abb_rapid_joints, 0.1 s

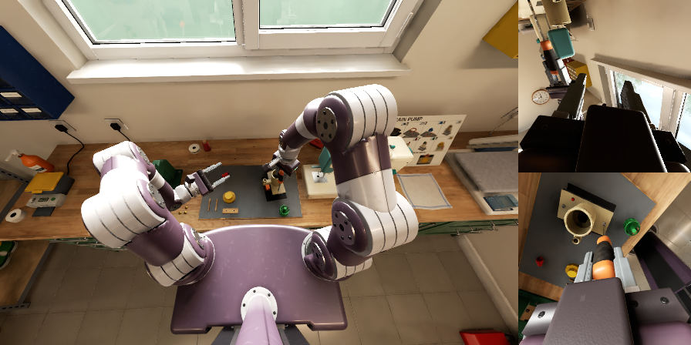R joints -14 9 33 108 1 28 61, 377 -106 259, 2 1 -100, -73 -68 -2, 29. L joints 34 23 71 88 -87 -86 157, 394 145 263, 60 -80 -7, 76 54 35, 54. Torso joints 888. Base. Camera 10 0 889, 52 -1 -86, -2 -100 0
T_ROB_R: MoveAbsJ [-14.4,9.3,33.2,108.2,0.6,28.1,60.8], vmax, fine, tool0;
T_ROB_R: g_MoveTo 28.8;
T_ROB_L: MoveAbsJ [33.9,22.7,71.5,88.3,-86.8,-86.1,156.9], vmax, fine, tool0;
T_ROB_L: g_MoveTo 54.2;
Set_torso [888.3];
Set_base [0.0,0.0,0.0];

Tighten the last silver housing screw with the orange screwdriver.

T_ROB_R: MoveAbsJ [-14.2,8.8,33.4,108.5,0.7,27.8,30.0], vmax, fine, tool0;
T_ROB_R: g_MoveTo 0.4;
T_ROB_L: MoveAbsJ [33.9,22.7,71.5,88.3,-86.9,-86.2,156.8], vmax, fine, tool0;
